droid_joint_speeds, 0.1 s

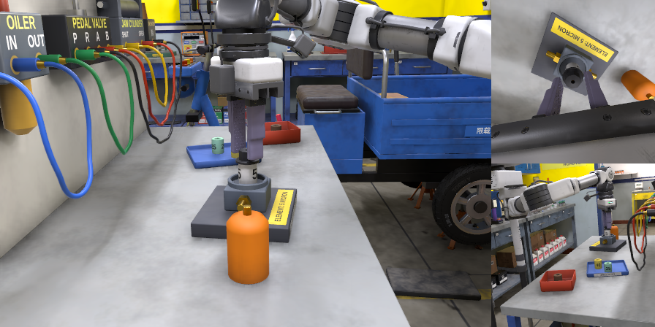R joints 48 97 -77 114 -78 98 -145, 669 74 105, 0 1 -100, -54 84 1, 34. Torso joints 498. Camera 643 675 266, 4 -96 -29, -100 -4 -2

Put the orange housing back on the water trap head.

[-0.01, 0.09, 0.12, -0.06, 0.12, 0.08, -0.01, 0.69, 0.000]
